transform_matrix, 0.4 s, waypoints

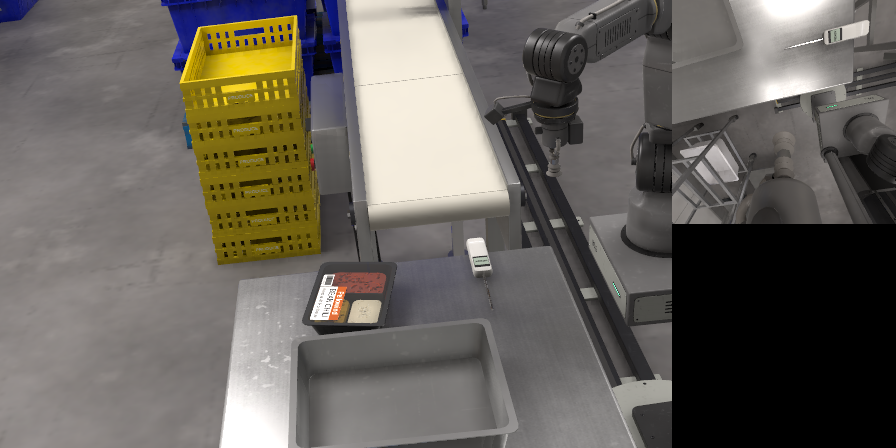R 348 295 1163, 0 0 -100, 0 -100 0, 40. Base. Camera 642 1572 1869, 4 -86 -51, -99 2 -12
matrix: 1.000 0.000 0.000 0.348 0.000 -1.000 0.000 0.295 0.000 0.000 -1.000 1.163; gripper: 0.040
base: 0.000 0.000 0.000

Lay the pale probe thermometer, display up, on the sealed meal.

matrix: 1.000 0.000 0.000 0.393 0.000 -1.000 0.000 0.202 0.000 0.000 -1.000 1.065
